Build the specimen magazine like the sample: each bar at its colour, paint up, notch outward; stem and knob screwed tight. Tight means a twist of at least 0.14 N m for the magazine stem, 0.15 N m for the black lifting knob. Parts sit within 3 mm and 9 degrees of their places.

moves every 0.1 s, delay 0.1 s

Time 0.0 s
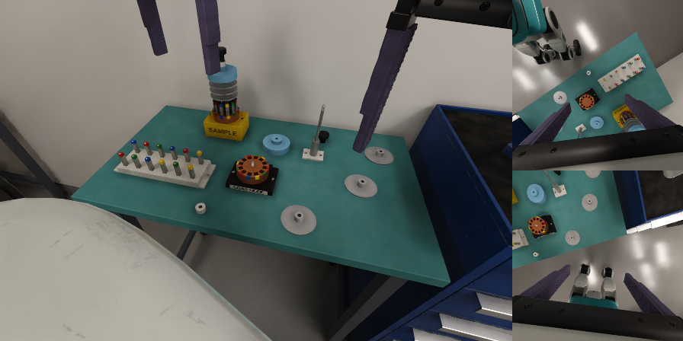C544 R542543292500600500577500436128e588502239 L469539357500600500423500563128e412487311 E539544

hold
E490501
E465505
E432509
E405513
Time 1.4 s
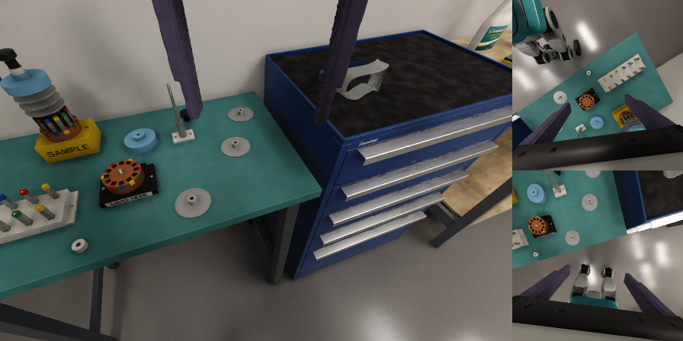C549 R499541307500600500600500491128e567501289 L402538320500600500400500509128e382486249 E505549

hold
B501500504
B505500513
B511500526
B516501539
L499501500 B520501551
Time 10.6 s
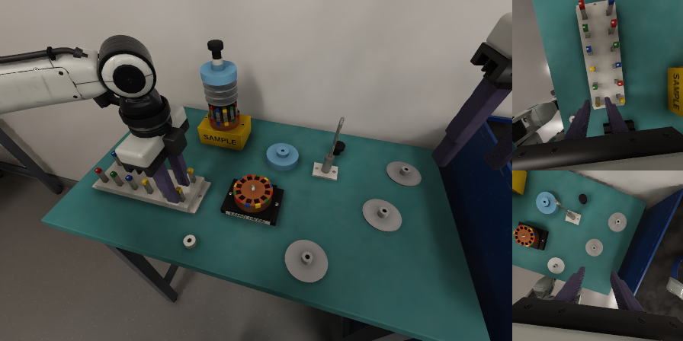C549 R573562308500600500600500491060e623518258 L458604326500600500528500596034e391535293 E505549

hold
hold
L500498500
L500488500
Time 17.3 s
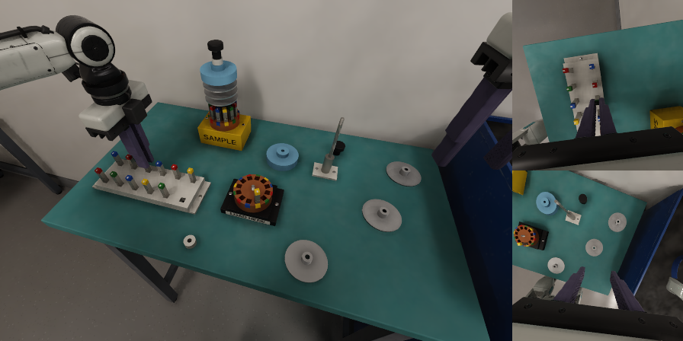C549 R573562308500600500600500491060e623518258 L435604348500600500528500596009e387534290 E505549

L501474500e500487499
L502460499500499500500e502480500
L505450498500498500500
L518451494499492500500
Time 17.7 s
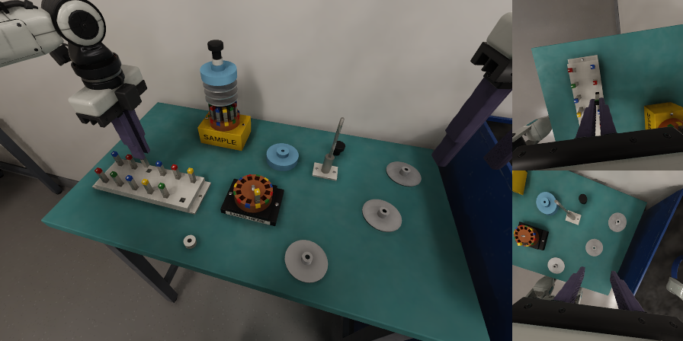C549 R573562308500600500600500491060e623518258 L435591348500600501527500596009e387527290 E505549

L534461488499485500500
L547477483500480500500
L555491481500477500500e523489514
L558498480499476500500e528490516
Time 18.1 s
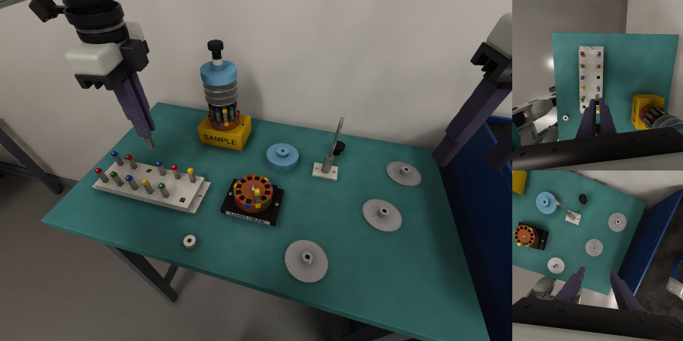C549 R573562308500600500600500491060e623518258 L451577342500600501503499600009e396521295 E505549

L558500480500475499500e532492517
L558500479500474499500e533492515
L558500479500474499500
L558500479500475499500
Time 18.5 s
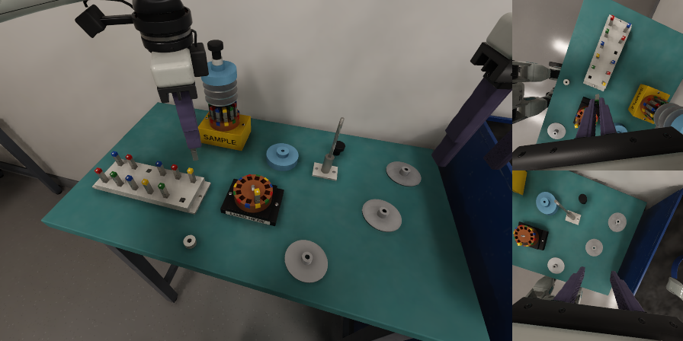C549 R573562308500600500600500491060e623518258 L477577332499600500466500594009e412517302 E505549

L557501480500475499500
L551508482500477499500e540495508
L542516485500482499500
L524524492500490499500
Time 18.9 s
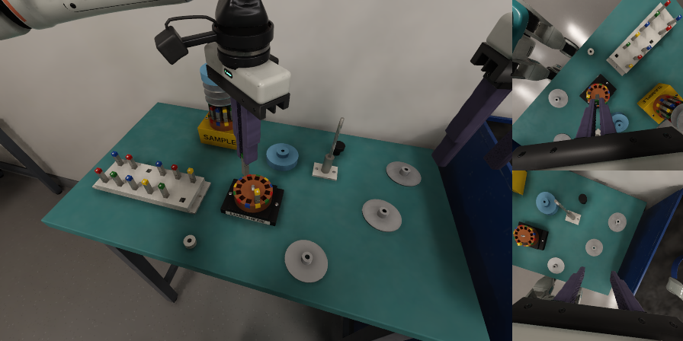C549 R573562308500600500600500491060e623518258 L500579324499600500436499577009e429516306 E505549

L508530498500496499500
L500527500
L499520500
L500514500
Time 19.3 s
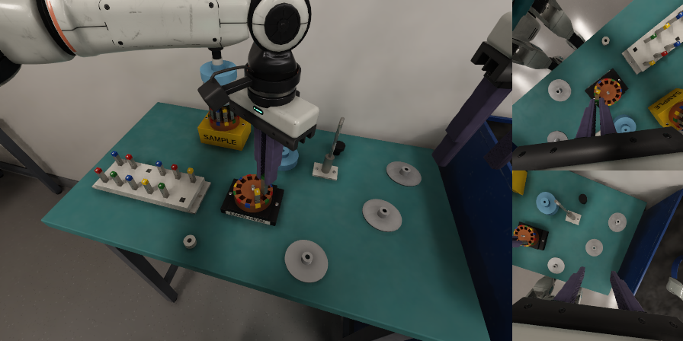C549 R573562308500600500600500491060e624518258 L504590322500600500431500572009e430521307 E505549

L500511500
L499507500
hold
hold
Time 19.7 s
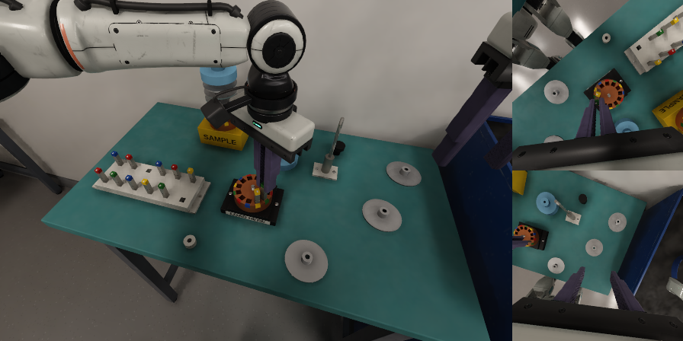C549 R573562308500600500600500491060e623518258 L504594322500600500431500572009e430523308 E505549

hold
L500505500
L500510500500500500514
L500508500500500500512
hold
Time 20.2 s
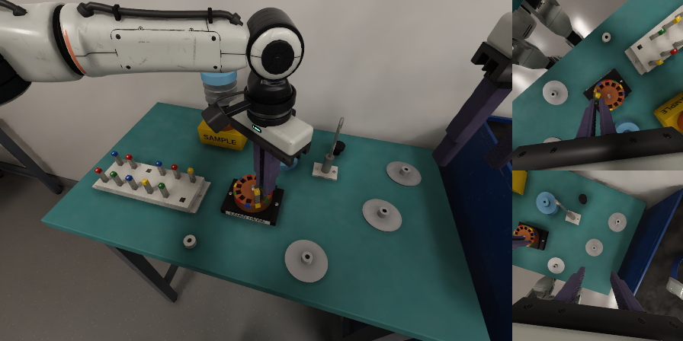C549 R573562308500600500600500491060e623518258 L504597322500600500431500572009e430525308 E505549

hold
hold
hold
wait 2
L500489500e501492499
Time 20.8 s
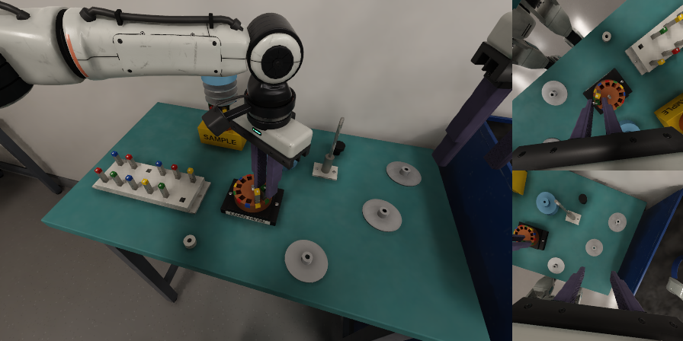C549 R573562308500600500600500491060e623518258 L504597322500600500431500572021e430525308 E505549

L497478501500502500500e497485497
L480477508500512500500
L461483515499523500500
L447491520499531500500
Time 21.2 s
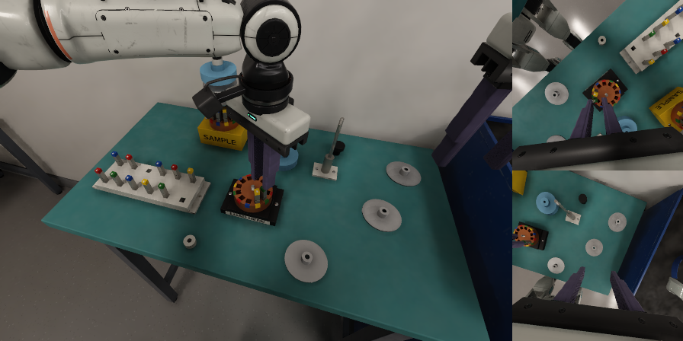C549 R573562308500600500600500491060e623518258 L498589325500600500441500580021e422521306 E505549

L441498523500535500503
L439502523500537501500e456507485
L439503523500537501500e460505483
L442507522500535501500e465508483
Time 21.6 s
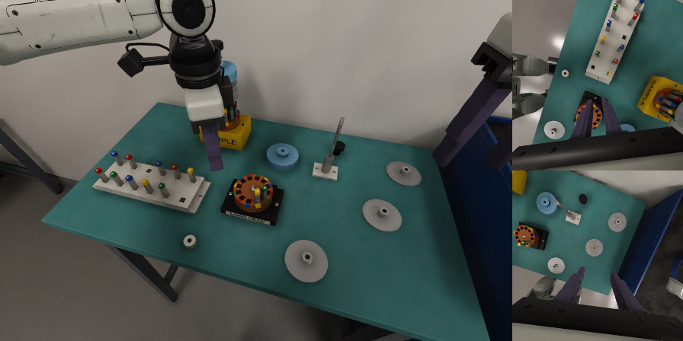C549 R573562308500600500600500491060e624518258 L473588335501600500489500599021e403524300 E505549

L449515520500531501500e473511486
L468525513501521501500
L486533505501509501500
L496530501500503501500
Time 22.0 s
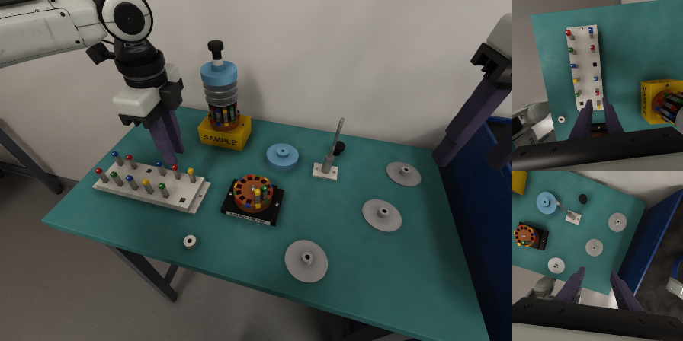C549 R573562308500600500600500491060e624518258 L455597342500600500527500596024e395530296 E505549

L499521501
L501510501
L500503500
hold
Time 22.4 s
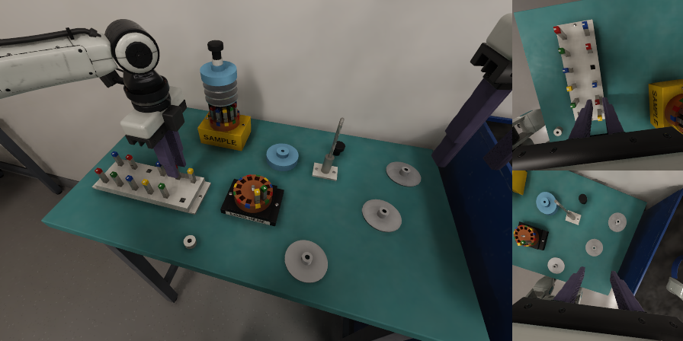C549 R573562308500600500600500491060e624518258 L454604342500600499528501596024e395533296 E505549

hold
L500500500500500500476
hold
hold
hold
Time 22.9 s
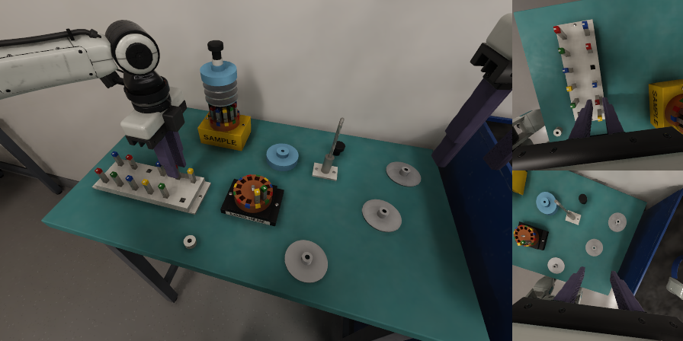C549 R573562308500600500600500491060e623518258 L454604342500600500528501596009e395533296 E505549

hold
hold
L500498500
L500489500
L501476500
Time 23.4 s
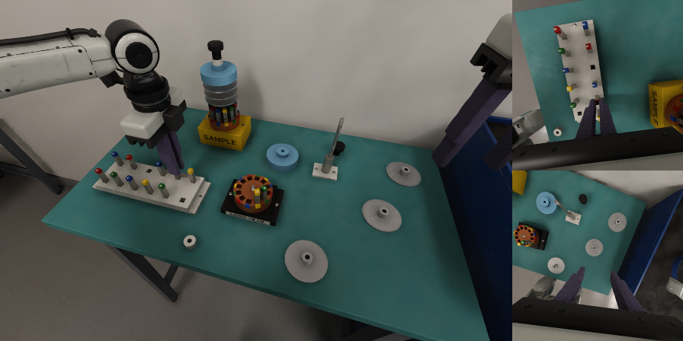C549 R573562308500600500600500491060e624518258 L454602342500600500528500596009e395532296 E505549

L501462500500499500500e500482498
L504452499500496500500e503478499
L516452495500487500500e511477503
L529459491500476500500e520478508
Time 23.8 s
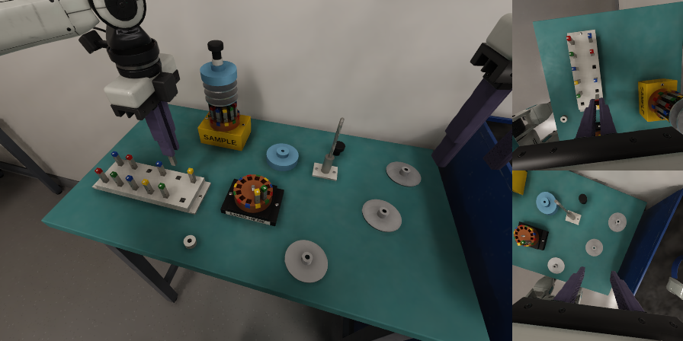C549 R573562308500600500600500491060e624518258 L457584341500600500519500598009e397523296 E505549

L542474488500464500500e526482511
L552488485500455500500e532486513
L556497483499451500500e538489514
L557499483499450499500e540489512
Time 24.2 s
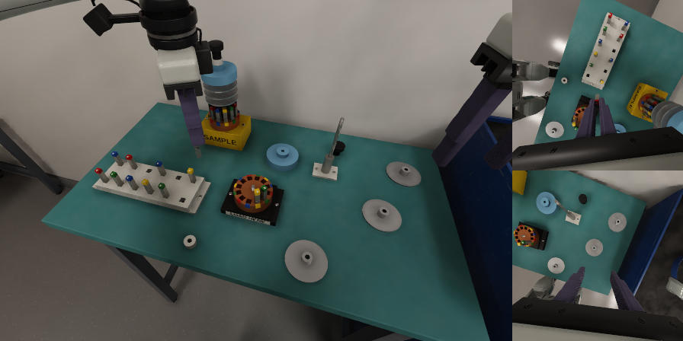C549 R573562308500600500600500491060e623518258 L478576335499600500458500591009e411516302 E505549

L557501484500450499500e542490510
L554502484501452500500e543490507
L546510486500460499500e536496505
L534519490500469499500
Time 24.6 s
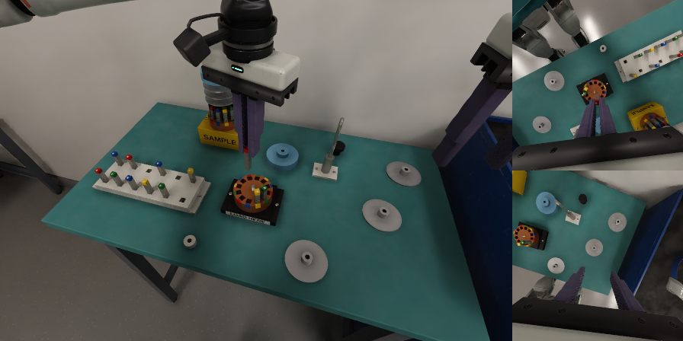C549 R573562308500600500600500491060e623518258 L501578328499600500410499543009e430512305 E505549

L518527495500483499500
L506529499500494499500
L500524500
L499517500
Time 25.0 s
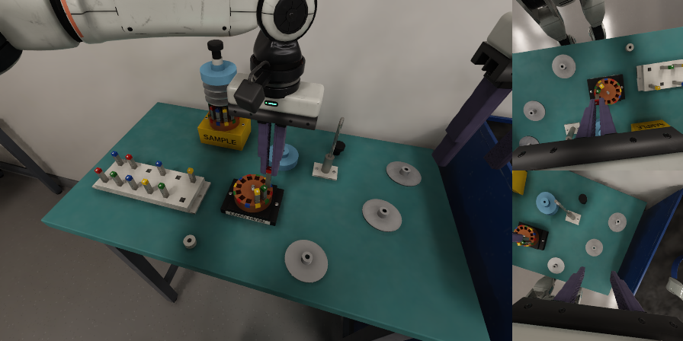C549 R573562308500600500600500491060e623518258 L506589326500600500404500528009e434517307 E505549

L500513500
L500511500
L500506500
hold
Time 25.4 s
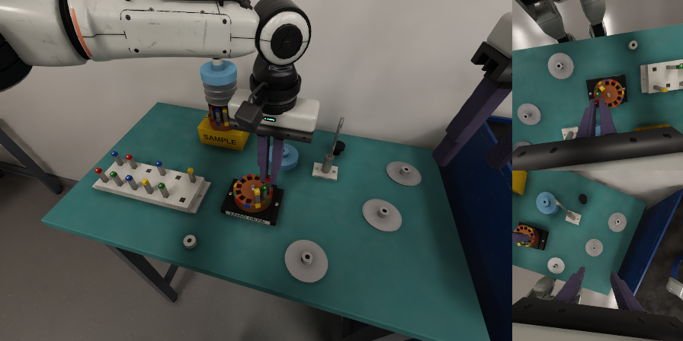C549 R573562308500600500600500491060e623518258 L506594326500600500404500528009e433520307 E505549

hold
L499506500
L499511500500500500514
L500508500500500500512
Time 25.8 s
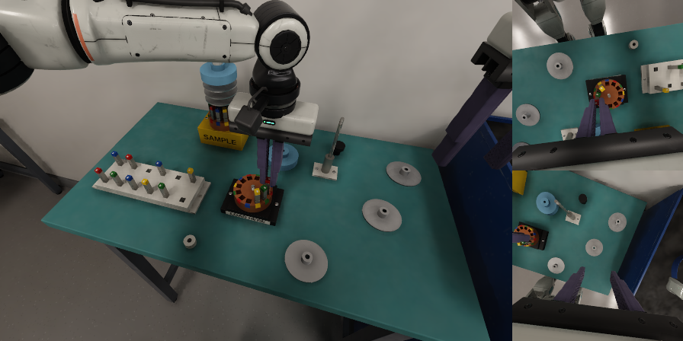C549 R573562308500600500600500491060e623518258 L506597326500600500404500528009e433521307 E505549

hold
hold
hold
hold
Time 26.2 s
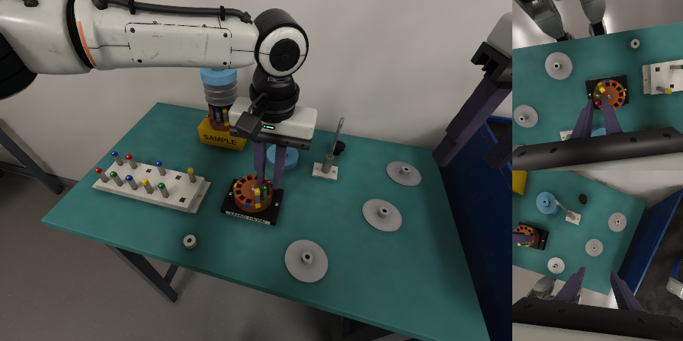C549 R573562308500600500600500491060e623518258 L506597326500600500404500528021e433522308 E505549

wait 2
L500489500
L497479501500503500500e497487497
L481477506500514500500e484488496
L463482511500527500500e468495495
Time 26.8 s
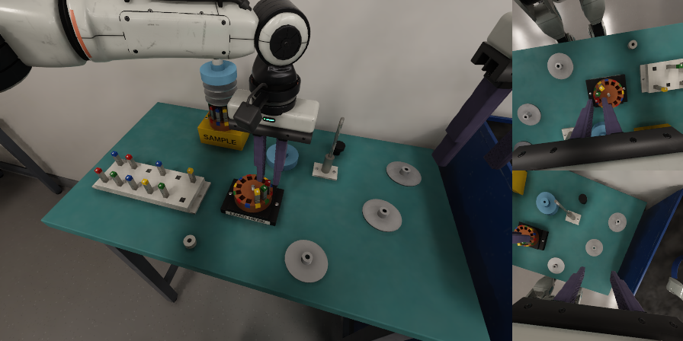C549 R573562308500600500600500491060e623518258 L504591327500600500405500533021e430518307 E505549

L449490515500536500500e456501492
L442498516500542500503e454507490
L439502517500545501500e454510487
L439502518500546501500e458509485
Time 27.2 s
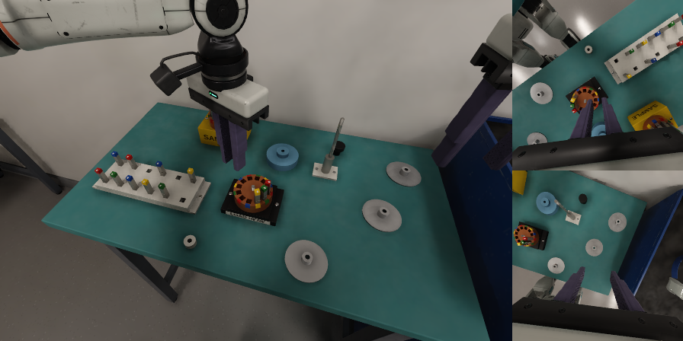C549 R573562308500600500600500491060e624518258 L482588334501600500438500578022e410520302 E505549

L439501518500545501500e461508483
L440503517500545501500e465509482
L445509516500542501500e470512483
L452516514500536501500e477512486
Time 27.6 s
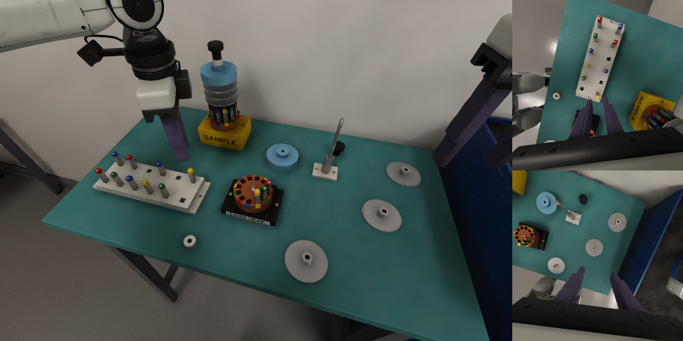C549 R573562308500600500600500491060e624518258 L455589342501600500500500600024e394525295 E505549

L470525509500522501500e487510492
L487532504500509501500
L498528501500503500500
L500520500501501500500
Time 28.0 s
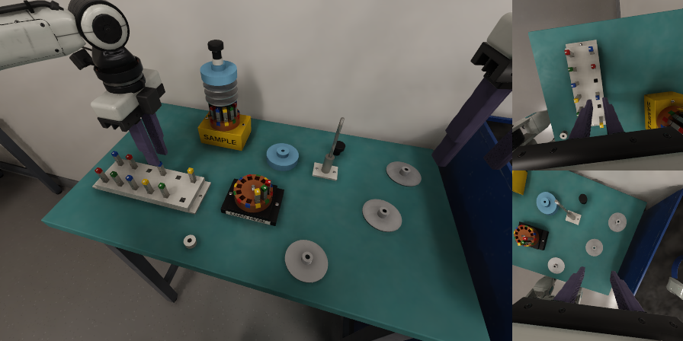C549 R573562308500600500600500491060e623518258 L444600345500600499528501596024e391530293 E505549

L500510500
hold
hold
L501500500500500500476
hold
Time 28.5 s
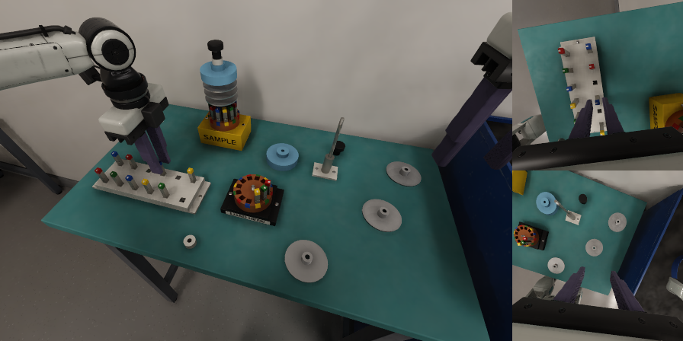C549 R573562308500600500600500491060e623518258 L444604345500600500528500596024e390531293 E505549

L500500500
hold
hold
hold
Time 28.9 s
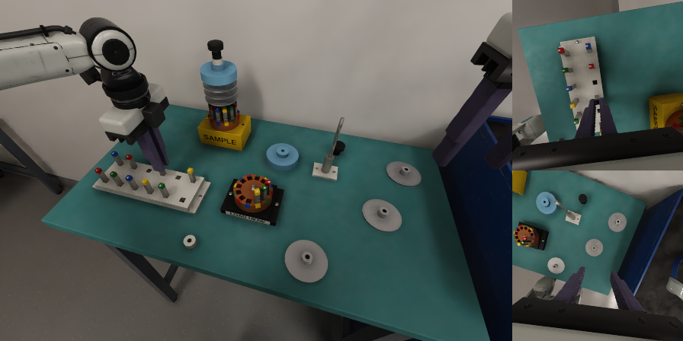C549 R573562308500600500600500491060e623518258 L445604345500600500528500596009e390531293 E505549

L500498500
L500487500
L500473500
L502457500500498500500
L507448498499493500500
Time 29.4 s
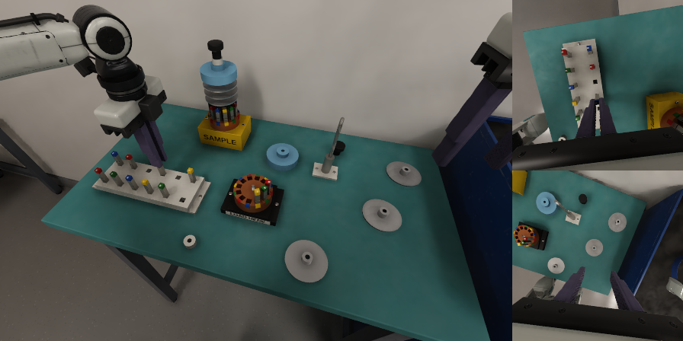C549 R573562308500600500600500491060e623518258 L444596345500600500528500596009e391527292 E505549

L523452495500478500500e515474506
L538463491500463500500e523473510
L548479489499453501500e529478513
L552492488499448500500e532484514
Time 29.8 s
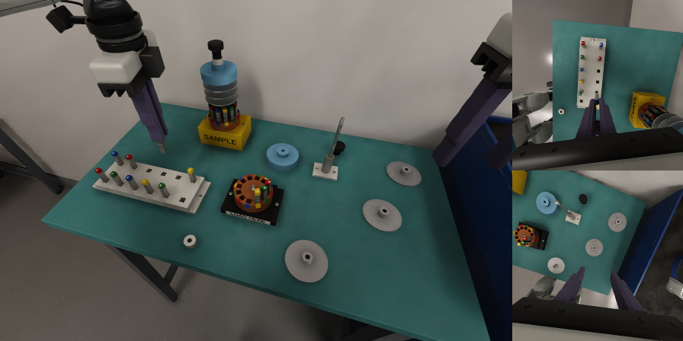C549 R573562308500600500600500491060e623518258 L456577342500600501488499599009e400517296 E505549

L554499488500446499500e534487514
L555500487500445499500e537488513
L557500487500444499500e541488511
L558501487500442499500e545488509
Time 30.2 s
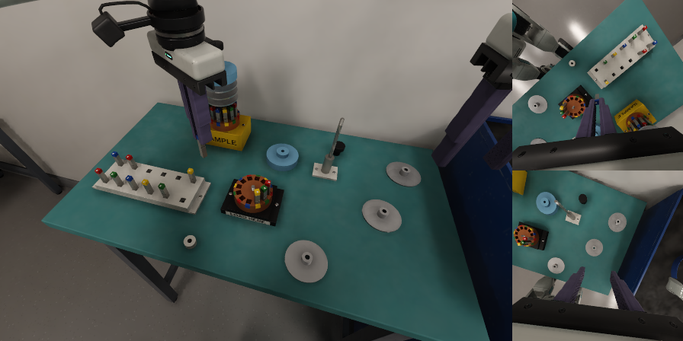C549 R573562308500600500600500491060e624518258 L480577336500600500419500559009e417511302 E505549

L555504487500444499500e544491507
L551510488500449499500e542495505
L535520492500465499500
L515529497500484499500
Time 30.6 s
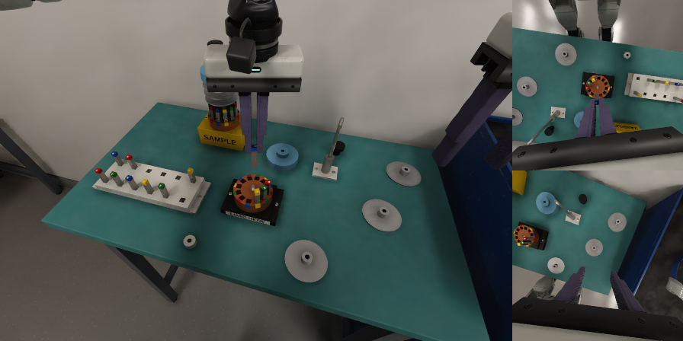C549 R573562308500600500600500491060e623518258 L503580331500600500401499485009e434509304 E505549

L503530500500495499500
L500524500
L499517500
L499513500
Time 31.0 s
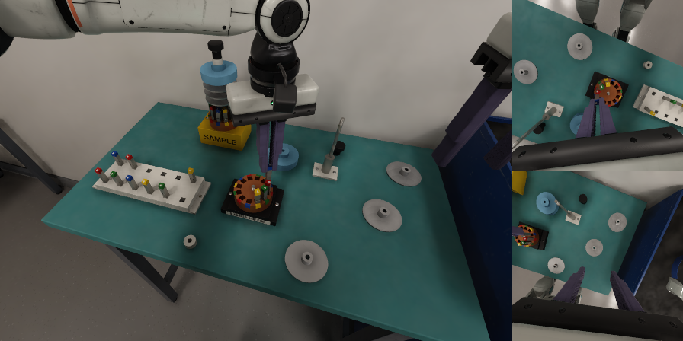C549 R573562308500600500600500491060e624518258 L505591330500600499403500477009e435514306 E505549

L500508500
L500506500
hold
hold
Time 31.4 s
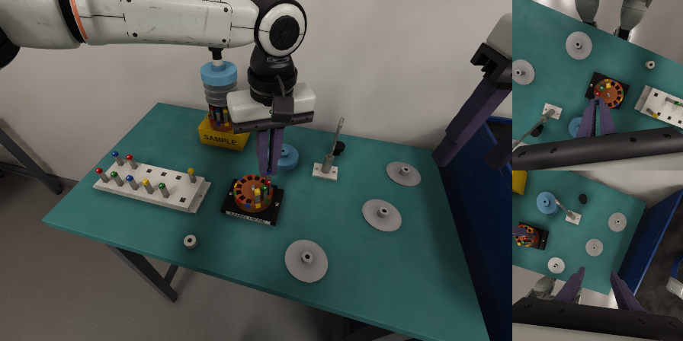C549 R573562308500600500600500491060e624518258 L505593331500600499403500477009e435515306 E505549

L500502500
L500497500
L500496501
L500496501
L500500500
